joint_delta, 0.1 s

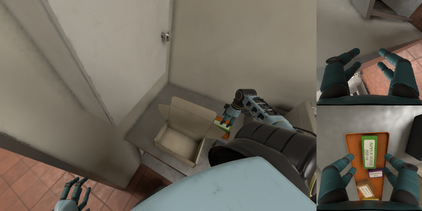R joints -33 51 34 78 59 -79 -148, 245 -630 106, 0 0 -100, -46 89 0, 66, tips 19 -41 131, 19 41 131, -19 40 131, -19 -40 131. L joints -23 78 -43 132 -47 -31 96, 332 199 156, 72 -38 -58, -51 26 -82, 40, tips 19 28 131, 19 -28 131, -19 -28 131, -19 28 131. Torso joints 859. Base. Head -31 50. Camera 116 -41 754, 54 -33 -77, -52 -85 0

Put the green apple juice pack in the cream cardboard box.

R511497483486496513497500t500500500i500500500m500500500r500500500 L500500500500500500500501t500500500i500500500m500500500r500500500 B500500500 E501500
